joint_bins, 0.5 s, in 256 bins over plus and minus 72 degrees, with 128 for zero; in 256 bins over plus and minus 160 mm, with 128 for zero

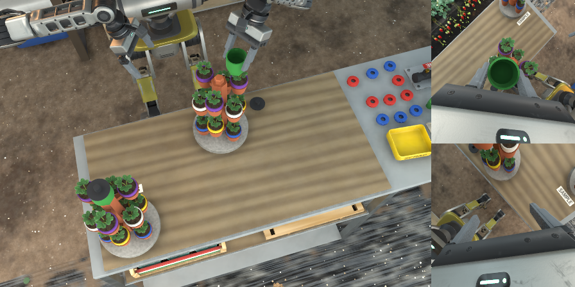R joints 133 48 -90 127 -55 79 22, 296 -91 321, 17 30 -94, 86 -51 0, 109. L joints 109 44 -61 91 -71 100 -1, 449 157 411, 27 -42 -87, -85 -53 -1, 57. Torso joints 364. Base. Camera 1114 -66 1325, -43 10 -90, 27 96 -3

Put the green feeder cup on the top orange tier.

128 128 128 128 128 128 128 253 125 122 127 137 126 121 138 121 128 128 128 128
